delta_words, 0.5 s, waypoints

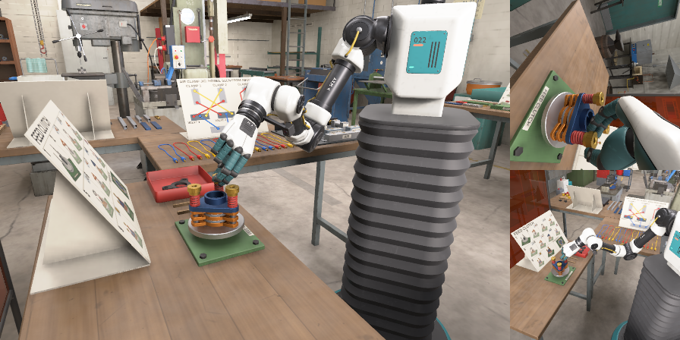R -76 250 681, -61 79 -8, 14 0 -99, 19, tips 12 28 124, 23 62 125, 7 62 124, -10 43 56, -22 42 51. Base. Camera 373, 0 33 95, 100 -1 0

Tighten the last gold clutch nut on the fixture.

R up 2 cw 9 close 16t514539482i498482493m498482492r500500500l501500501
